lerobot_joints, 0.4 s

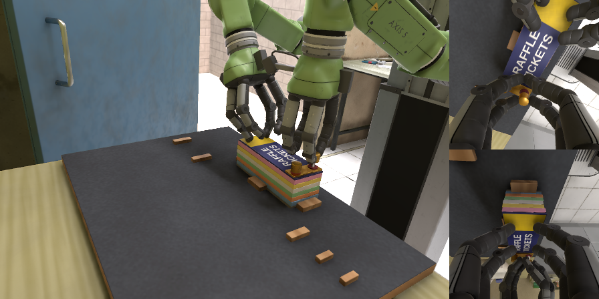R joints -11 -9 47 74 163 132 -31, 469 8 999, -3 51 -86, -100 -6 0, 24, tips 18 -19 147, 18 21 146, -18 20 147, -18 -20 147. L joints -13 -12 54 77 106 164 143, 461 111 1005, 0 0 -100, -91 -41 0, 0, tips 18 6 146, 18 -7 146, -18 -14 147, -18 14 146. Torso joints 825. Base. Camera 838 465 1235, -48 -76 -43, -86 51 6
{"right_j1.pos": -11.2, "right_j2.pos": -8.7, "right_j3.pos": 46.9, "right_j4.pos": 73.7, "right_j5.pos": 163.0, "right_j6.pos": 132.3, "right_j7.pos": -30.6, "right_grip.pos": 19, "right_thumb_x.pos": 18.4, "right_thumb_y.pos": -19.5, "right_thumb_z.pos": 146.9, "right_index_x.pos": 18.4, "right_index_y.pos": 20.6, "right_index_z.pos": 146.4, "right_middle_x.pos": -18.4, "right_middle_y.pos": 19.5, "right_middle_z.pos": 146.5, "right_ring_x.pos": -18.4, "right_ring_y.pos": -19.6, "right_ring_z.pos": 146.5, "left_j1.pos": -12.9, "left_j2.pos": -12.0, "left_j3.pos": 53.5, "left_j4.pos": 76.8, "left_j5.pos": 105.9, "left_j6.pos": 163.7, "left_j7.pos": 142.8, "left_grip.pos": 0, "left_thumb_x.pos": 18.3, "left_thumb_y.pos": 5.5, "left_thumb_z.pos": 145.7, "left_index_x.pos": 18.4, "left_index_y.pos": -7.4, "left_index_z.pos": 146.1, "left_middle_x.pos": -18.4, "left_middle_y.pos": -14.5, "left_middle_z.pos": 146.6, "left_ring_x.pos": -18.4, "left_ring_y.pos": 14.1, "left_ring_z.pos": 146.2, "t1.pos": 824.5, "forward.pos": 0.0, "left.pos": 0.0, "turn_left.pos": 0.0}

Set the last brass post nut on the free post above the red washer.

{"right_j1.pos": -11.1, "right_j2.pos": -8.6, "right_j3.pos": 46.3, "right_j4.pos": 73.3, "right_j5.pos": 163.5, "right_j6.pos": 131.4, "right_j7.pos": -30.4, "right_grip.pos": 19, "right_thumb_x.pos": 18.4, "right_thumb_y.pos": -20.5, "right_thumb_z.pos": 146.9, "right_index_x.pos": 18.4, "right_index_y.pos": 19.9, "right_index_z.pos": 146.9, "right_middle_x.pos": -18.4, "right_middle_y.pos": 19.8, "right_middle_z.pos": 147.0, "right_ring_x.pos": -18.4, "right_ring_y.pos": -19.8, "right_ring_z.pos": 147.0, "left_j1.pos": -12.9, "left_j2.pos": -10.8, "left_j3.pos": 50.2, "left_j4.pos": 78.5, "left_j5.pos": 107.3, "left_j6.pos": 162.2, "left_j7.pos": 144.1, "left_grip.pos": 0, "left_thumb_x.pos": 18.3, "left_thumb_y.pos": 2.8, "left_thumb_z.pos": 144.7, "left_index_x.pos": 18.4, "left_index_y.pos": -4.3, "left_index_z.pos": 145.0, "left_middle_x.pos": -18.4, "left_middle_y.pos": -9.2, "left_middle_z.pos": 144.3, "left_ring_x.pos": -18.4, "left_ring_y.pos": 9.3, "left_ring_z.pos": 144.7, "t1.pos": 824.1, "forward.pos": 0.1, "left.pos": 0.0, "turn_left.pos": 0.0}
